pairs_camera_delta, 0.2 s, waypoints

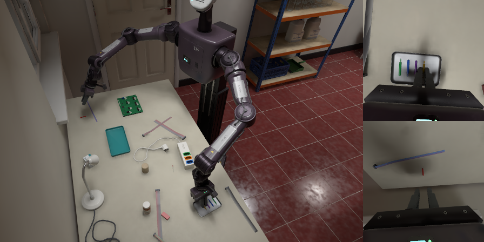R -627 -124 1603, -49 75 45, 40 65 -65, 20. L 110 413 1240, 10 85 52, -87 33 -37, 5. Base. Camera 1178, 4 -72 -70

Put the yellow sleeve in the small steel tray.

R: position x=+0 y=+0 z=+0 | L: position x=+0 y=+2 z=+2 grip=+15 | base forward=+0 left=+0 turn_left=+0.0
